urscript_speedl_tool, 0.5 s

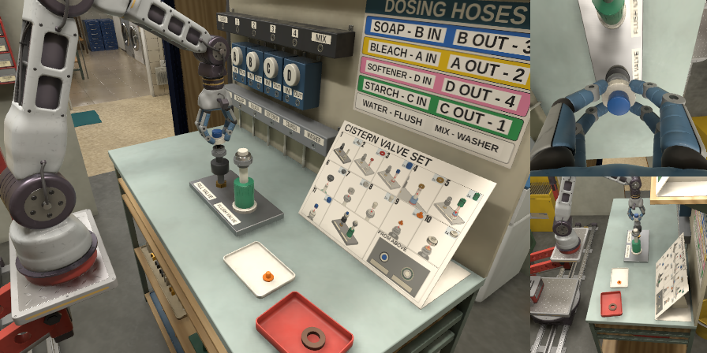R -144 425 1006, 0 100 0, -87 0 -48, 28, tips 19 -22 146, 18 23 146, -18 23 146, -18 -22 146. Camera 621, 0 49 87, 100 0 0

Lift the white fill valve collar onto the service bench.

speedl(in_tool([0.056, 0.162, 0.075, -0.01, 0.00, 0.27]), a=5)
rq_move(228)
set_thumb([0.000, 0.000, 0.000])
set_index([0.002, 0.000, -0.001])
set_middle([0.002, 0.000, -0.001])
set_ring([0.002, -0.001, -0.001])
